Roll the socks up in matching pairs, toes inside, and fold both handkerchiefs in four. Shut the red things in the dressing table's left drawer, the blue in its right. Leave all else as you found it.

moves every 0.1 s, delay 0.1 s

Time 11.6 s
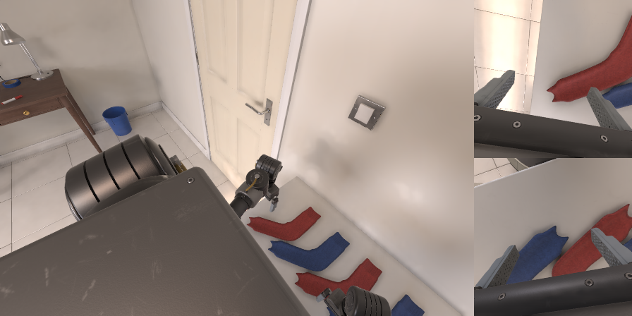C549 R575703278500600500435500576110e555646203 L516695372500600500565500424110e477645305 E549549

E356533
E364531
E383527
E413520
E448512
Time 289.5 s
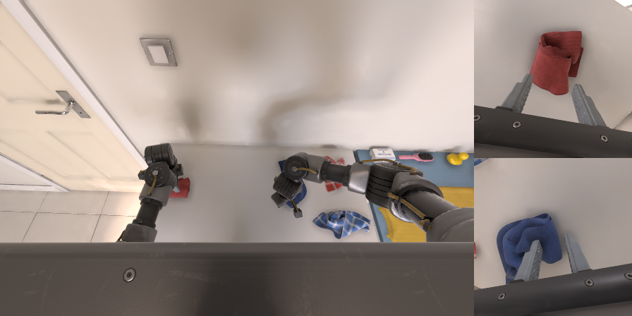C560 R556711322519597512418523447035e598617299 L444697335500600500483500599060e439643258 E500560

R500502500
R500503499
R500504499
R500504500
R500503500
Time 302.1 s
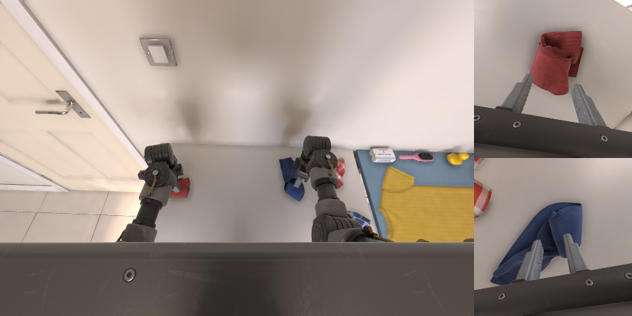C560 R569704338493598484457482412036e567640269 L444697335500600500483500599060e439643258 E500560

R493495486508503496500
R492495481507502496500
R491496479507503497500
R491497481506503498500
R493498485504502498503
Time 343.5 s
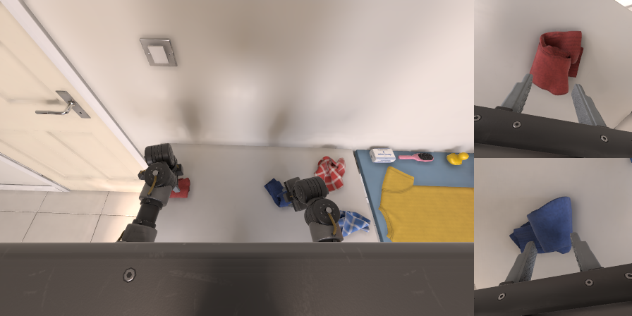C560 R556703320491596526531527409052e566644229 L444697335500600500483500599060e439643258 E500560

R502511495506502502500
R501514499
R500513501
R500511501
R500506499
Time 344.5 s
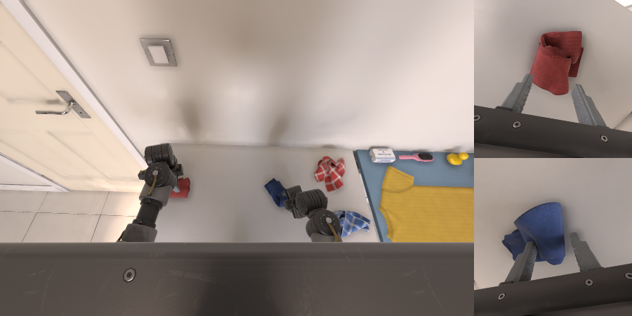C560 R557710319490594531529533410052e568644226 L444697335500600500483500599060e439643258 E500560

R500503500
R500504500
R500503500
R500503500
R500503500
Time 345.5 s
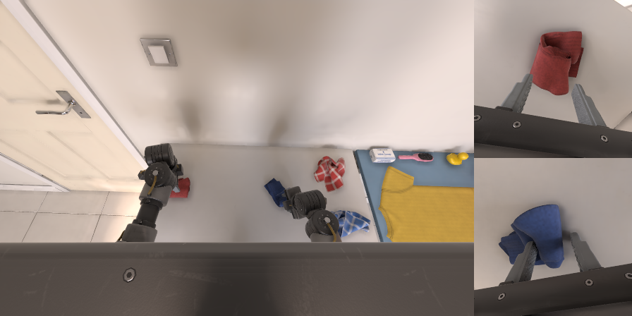C560 R557713319490595531529533410052e569644227 L444697335500600500483500599060e439643258 E500560

hold
hold
hold
R500500500500500500494
R499500501502500500500
R499500503504500501488
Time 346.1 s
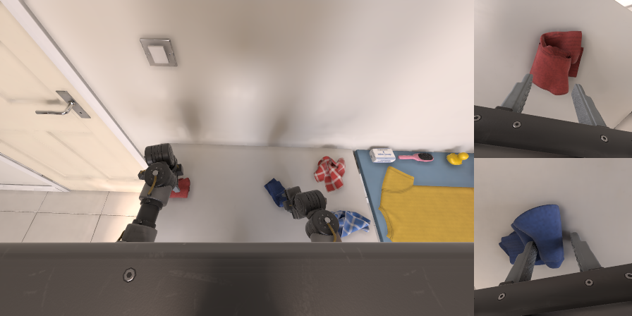C560 R557713319490594533529535411041e569644226 L444697335500600500483500599060e439643258 E500560

R499500503505499501500
R499499503505500502494
R499499503506500502500
R499500504508500502495
R499500504509500503500
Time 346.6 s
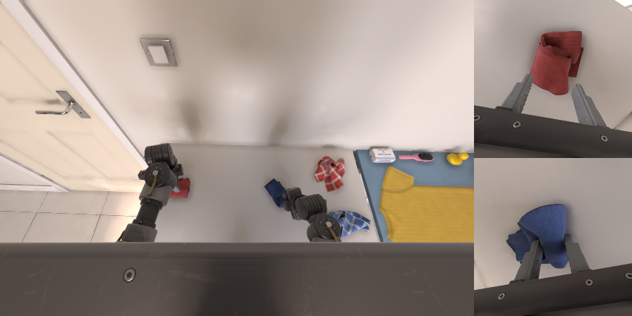C560 R556712321486589544528546415030e570643223 L444697335500600500483500599060e439643258 E500560

R499500503509500503495
R499500503509500503500
R499500503509500503497
R500500502509500503500e499498492
R500500501508500503500
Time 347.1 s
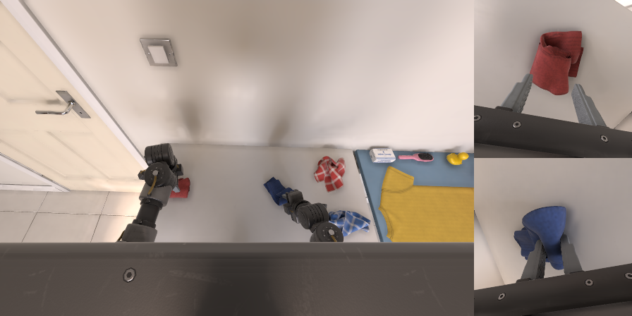C560 R556712323482581556525559423023e570642219 L444697335500600500483500599060e439643258 E500560

R499499501505500502500
hold
hold
R500500500500500500490
R500500500500500500490
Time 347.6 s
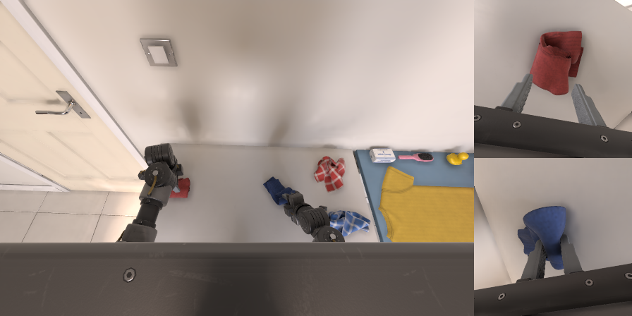C560 R556712323481578560524563426023e570642218 L444697335500600500483500599060e439643258 E500560

R500500500500500500490
R500500500500500500492
R500501500500500500492
R500501500500500500493
R500500500500500500494
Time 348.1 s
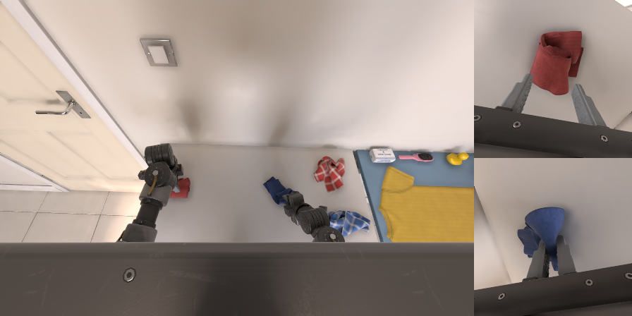C560 R556712323481578560524563426012e570642218 L444697335500600500483500599060e439643258 E500560

R500500500500500500494
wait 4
R500499500497500499500
R500498500494500498500
R500496500491500497500
R500495500488499496500
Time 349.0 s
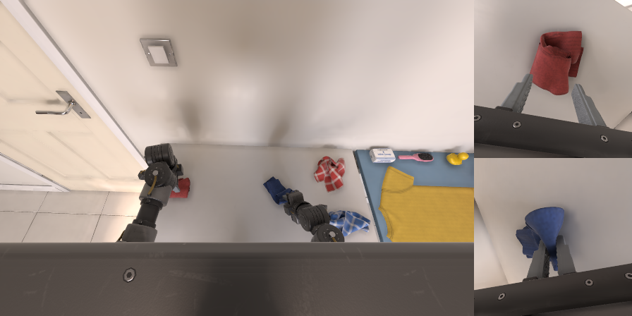C560 R556711323483584552526554420012e570643220 L444697335500600500483500599060e439643258 E500560

R500495500486499495500
R501496499486500495500
R501496499486500496500
R500497499486499496500
R500497498486499495500
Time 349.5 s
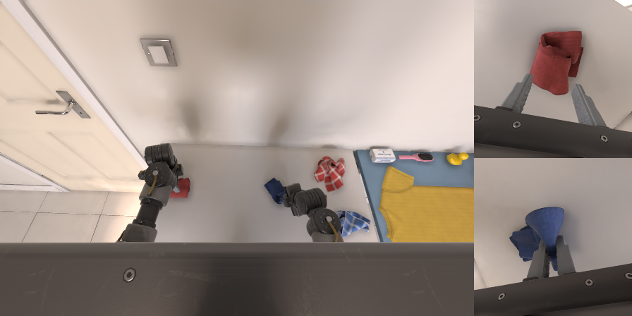C560 R556709322490595529531530410012e569644229 L444697335500600500483500599060e439643258 E500560

R501497497487499495500
R502498498487499495500
R502498497486499495500
R502498497486500495500
R501498497486500495500
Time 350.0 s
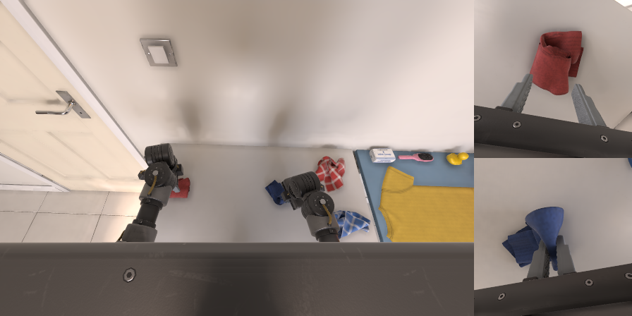C560 R557708321498600507533508406012e570644241 L444697335500600500483500599060e439643258 E500560

R501498497486499495500
R501497497486499495500
R501497497486499495500
R501497497486499495500
R501498497486499495500
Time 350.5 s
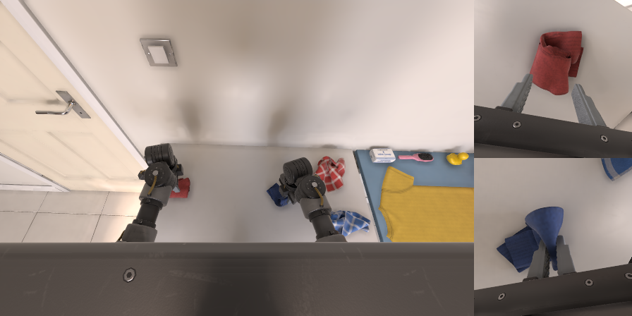C560 R557707319508598480534479409012e568643253 L444697335500600500483500599060e439643258 E500560

R501498497486499495500
R501498497486500495500
R501499497487500494500
R502499497487499494500
R502499497486499495500
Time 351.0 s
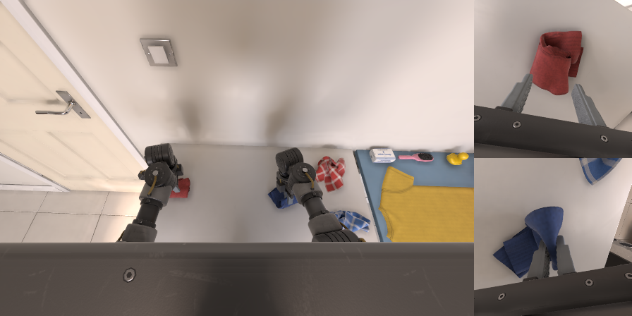C560 R558706318516590459532456416011e566640266 L444697335500600500483500599060e439643258 E500560

R501500497486499495500
R501500498487499495500
R501499498487499494500
R501499497487499494500
R501500498487499495500
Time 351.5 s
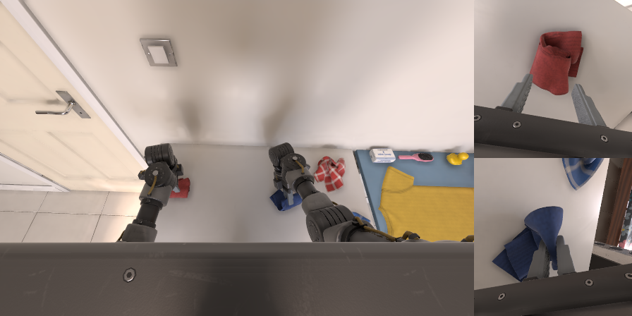C560 R559706316525575439528434430011e563634281 L444697335500600500483500599060e439643258 E500560

R501500499487499495500
R498501503492498497500
R497502506497497499500
R496502508500498500500
R496502508502498501500
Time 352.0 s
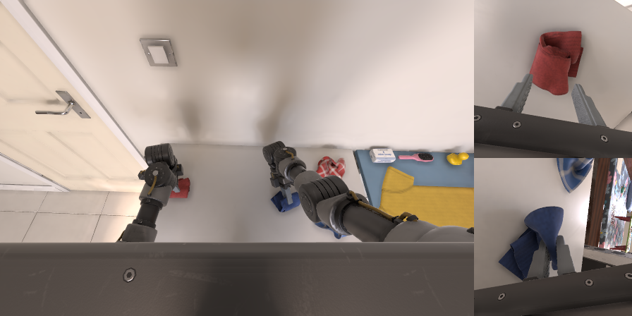C560 R558707318531566431527425440011e559625295 L444697335500600500483500599060e439643258 E500560

R497501506
hold
hold
hold
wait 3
R501500500499500499500
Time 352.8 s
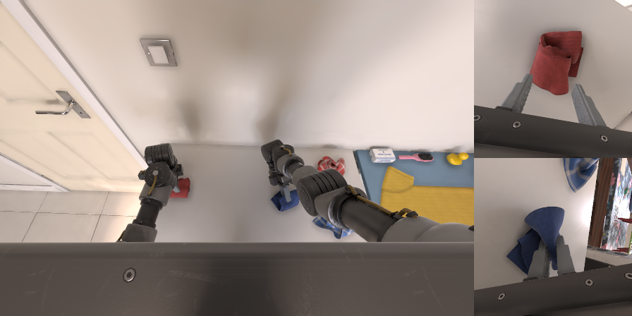C560 R557707320531567433528426439011e558624297 L444697335500600500483500599060e439643258 E500560

hold
R500499500
hold
hold
R499500500500498501500
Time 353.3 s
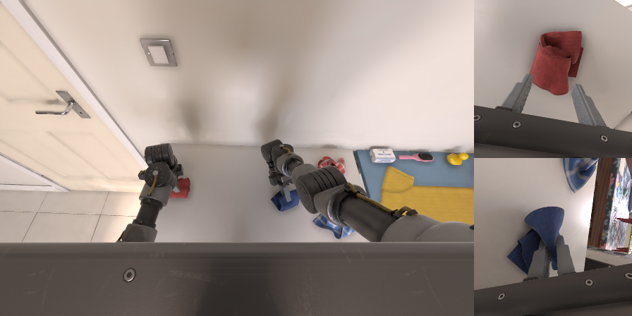C560 R557707320532567433528426439011e557622298 L444697335500600500483500599060e439643258 E500560

R497501502500497501500
R496501503501496500500
R496501505501496500500
R496502504502496501500
R495501504503496502500
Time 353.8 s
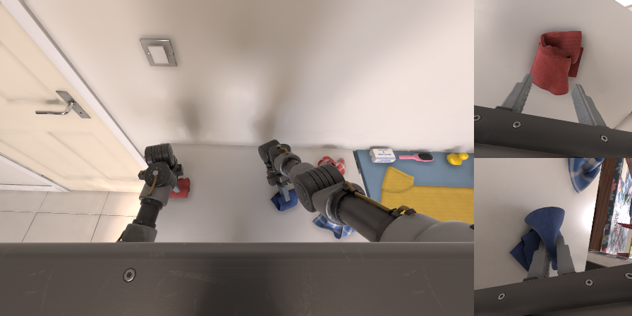C560 R556708321535568436532427440011e555620300 L444697335500600500483500599060e439643258 E500560

hold
hold
R500500500
hold
hold
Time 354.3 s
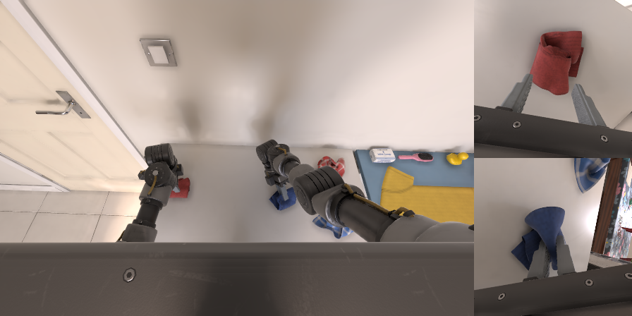C560 R555708322535570438535429439011e555622298 L444697335500600500483500599060e439643258 E500560

R500500500500500500510
R500501500500500500506
R500501501500500500511
R499501502e496496504
R499502502500500500507e494493507
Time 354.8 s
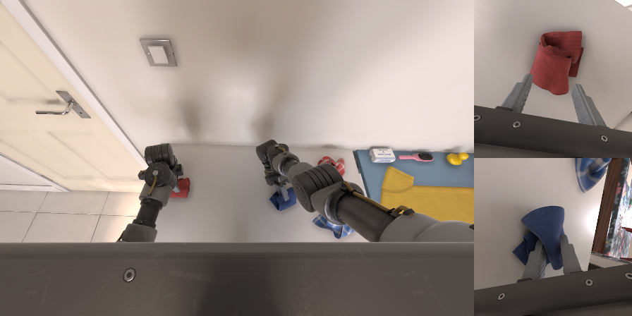C560 R554709322535570438535429439022e554621300 L444697335500600500483500599060e439643258 E500560

R499502501e492489510
R500501501500500500497e491487511
Re494491507
hold
hold
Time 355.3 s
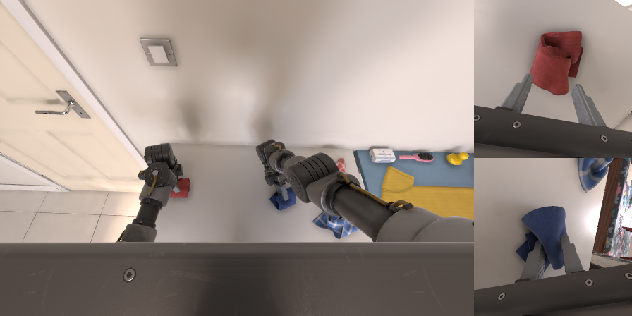C560 R554709323535570438535429439023e551616304 L444697335500600500483500599060e439643258 E500560

hold
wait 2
R499499502501500501504e505507493
R498497503501499501507e510514487
R497495505502499501500
R496495506503500502503
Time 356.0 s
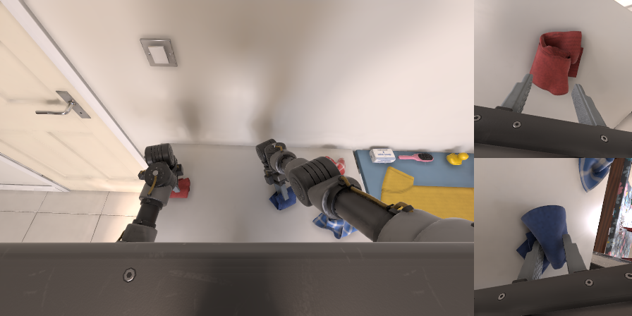C560 R554709324535571439536430438030e554621300 L444697335500600500483500599060e439643258 E500560

R495496508505500503500
R495498508507500504504
R494499508508500505500
R495501508509500506500
R495502508510500506500
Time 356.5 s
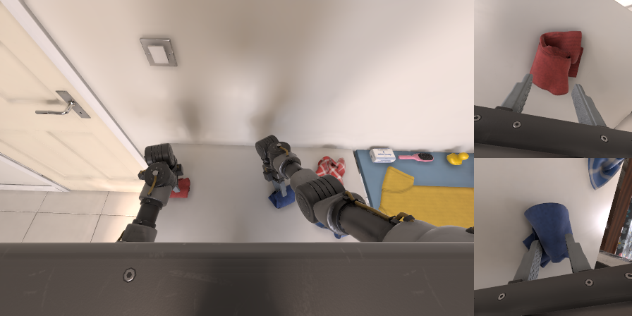C560 R551707328530580448541440431037e558628291 L444697335500600500483500599060e439643258 E500560

R496502507510500506504
R496502506510500506500
R496503506510501506500
R496504505510501506500
R497503505510500506500
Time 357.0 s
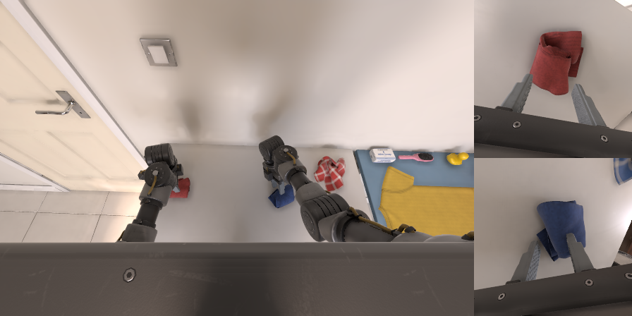C560 R548709332519592466546461420041e562634281 L444697335500600500483500599060e439643258 E500560

R497503505510500506500
R497503504510500505503
R498503503508500504500
R499502502506500503500
R500501502503500502500
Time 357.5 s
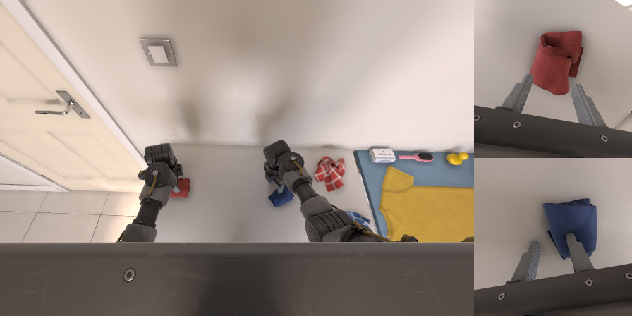C560 R547710334512597480549477416044e564638273 L444697335500600500483500599060e439643258 E500560

hold
R499500500
hold
hold
hold
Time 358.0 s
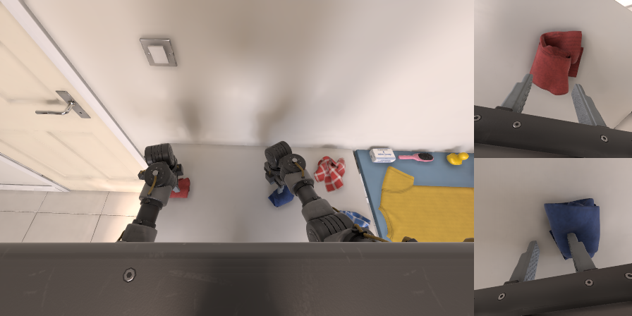C560 R547710334511598482549479415044e564638273 L444697335500600500483500599060e439643258 E500560

R500496500502500501500
R500492500504500502500
R501488499506502503500
R501485498507504503500
R503485495506507503500
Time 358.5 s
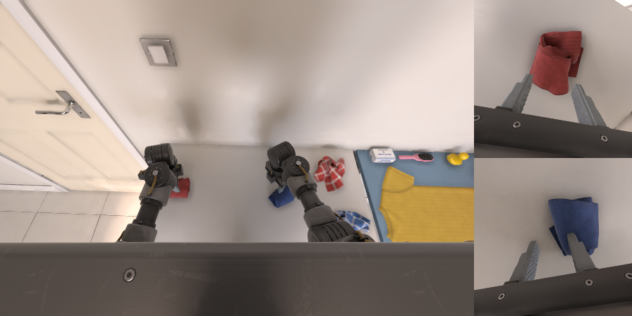C560 R547705334506599489547488413044e565640266 L444697335500600500483500599060e439643258 E500560

R504486493506509503503
R506488491506510503500
R507489489506510503500
R507492489504509502500
R506495491503506501500
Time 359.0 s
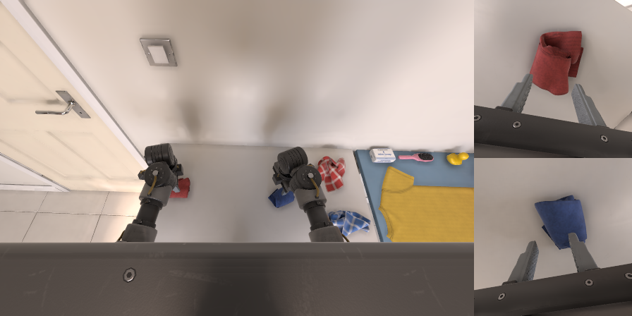C560 R550699329500600499531499405047e565643254 L444697335500600500483500599060e439643258 E500560

R504497495
R501499498501501500500
hold
hold
R504499500499504500500
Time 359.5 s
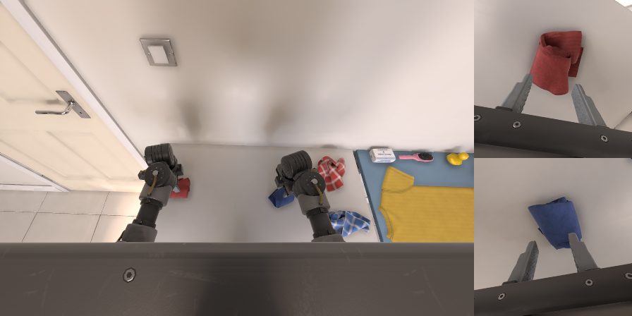C560 R551698328500600501529501404047e566644251 L444697335500600500483500599060e439643258 E500560

R508496500499508500497
R512494500500512500500
R515492500500515500500
R518491500500518500500
R518492499500518500500
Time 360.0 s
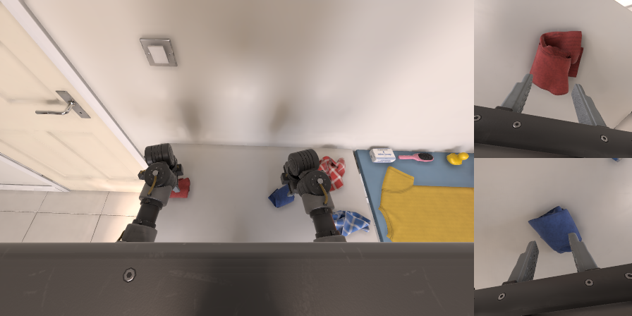C560 R558695328500600500506500400047e566644251 L444697335500600500483500599060e439643258 E500560

R518493499500517500500
R518493500499517500496
R518493500499518500500
R518494500500518499500
R518495500500518499500
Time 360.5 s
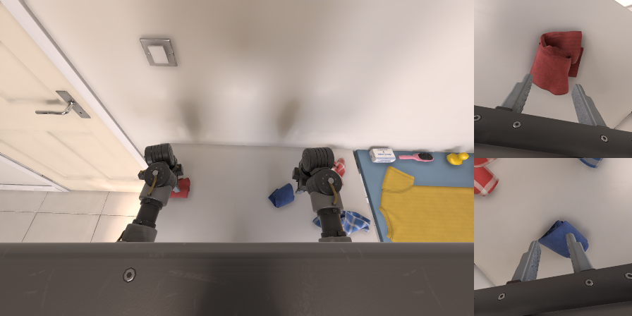C560 R567691328500600500473500404040e568644250 L444697335500600500483500599060e439643258 E500560

R518496500500517500497
R518496500499517500500
R518498500499518500500
R518499501500518500500
R519500500500517500500
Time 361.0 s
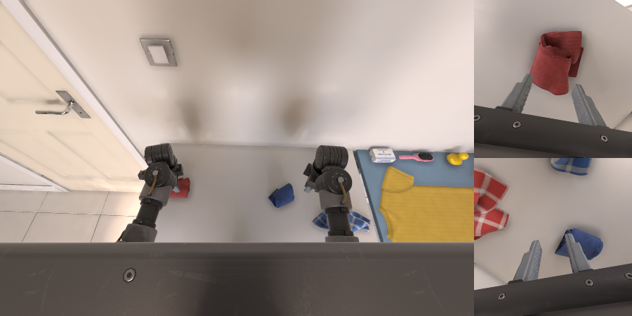C560 R577690328499600499444499417037e571644251 L444697335500600500483500599060e439643258 E500560

R519499500500517499500
R519500500500518499497
R519500501500518500500
R518500501500517500500
R518500501500517500500
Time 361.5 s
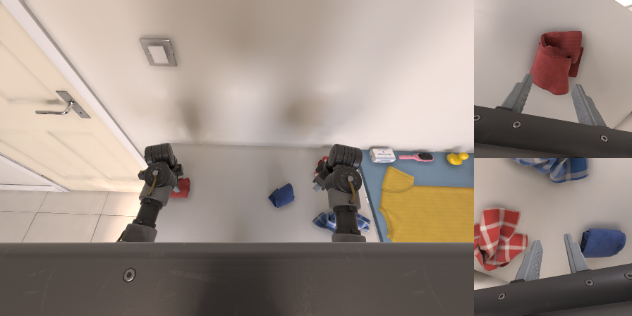C560 R588690328500600499418499442034e574643252 L444697335500600500483500599060e439643258 E500560

R519500500500518500500
R520500500500518499500
R519500501500517499500
R519500501500517500500
R519500501500517500500
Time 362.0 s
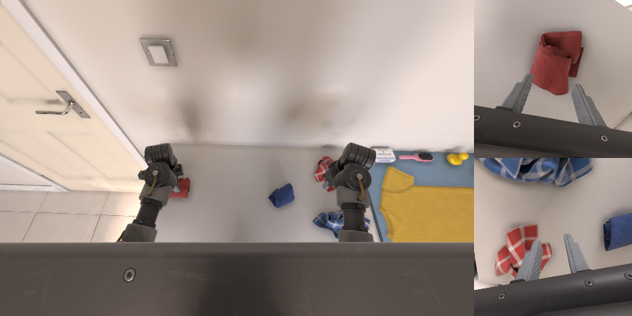C560 R598690328500600500404499472034e578643254 L444697335500600500483500599060e439643258 E500560

R519499501500518500500
R518499501500517500500
R515500500500514500500
R511500500500510499500
R506500500
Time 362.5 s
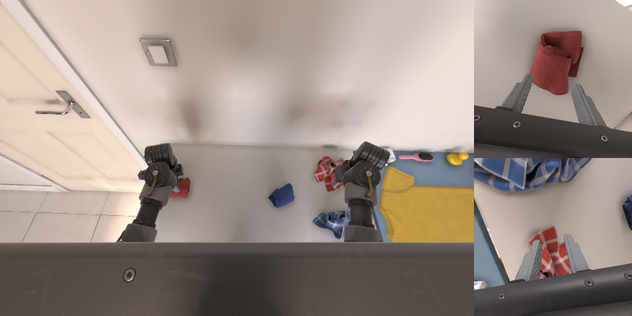C560 R606690328500600500400500496034e581642256 L444697335500600500483500599060e439643258 E500560

R502500500500501500500
hold
hold
R500500502500496500500
R501501505500492500500
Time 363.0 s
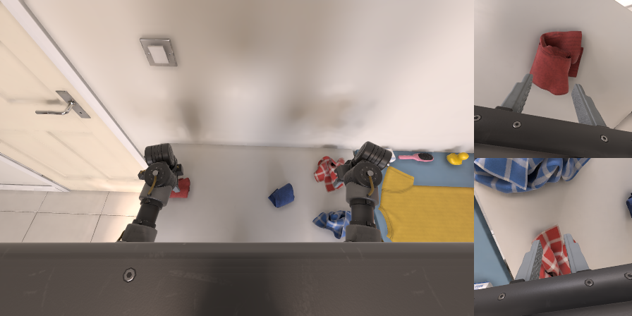C560 R606690329500600500400500494034e581642257 L444697335500600500483500599060e439643258 E500560

R502503508500487500500
R502505509500483500500
R502507509500482500500
R502508509500481500500
R502509508500481500500
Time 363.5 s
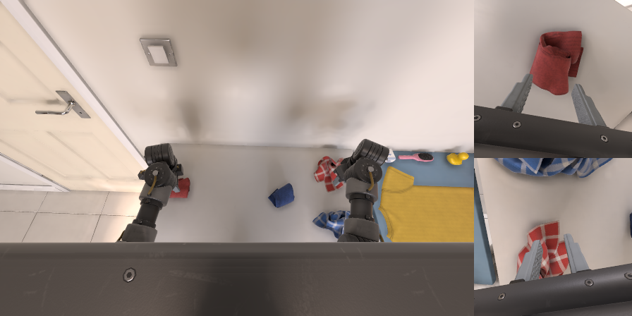C560 R607693333500600499406499465034e580641261 L444697335500600500483500599060e439643258 E500560

R502511507500481500500
R502512507500481500500
R502513506501482500500
R502514504501482500500
R501515503500481500500
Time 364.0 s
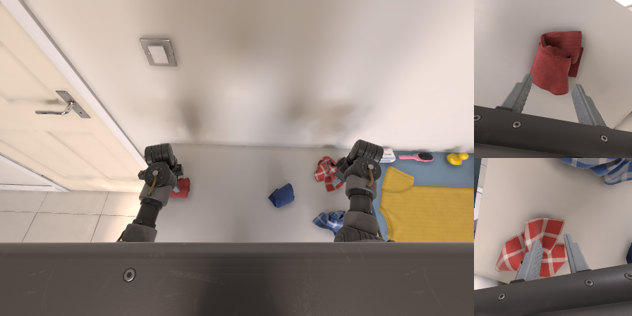C560 R608700337500600499426499433034e580640265 L444697335500600500483500599060e439643258 E500560

R501515502500481500500
R500516502501483500500
R500518501501489500500
R500518500500495500500
R500516499500498500500
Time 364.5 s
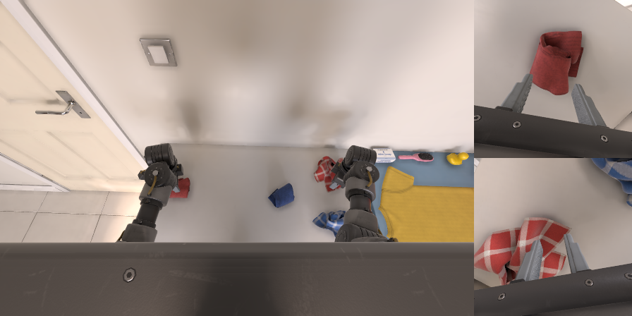C560 R609710337500600499442499418034e581640266 L444697335500600500483500599060e439643258 E500560

R500513500
R500508500
hold
hold
hold
R500501500e497500501
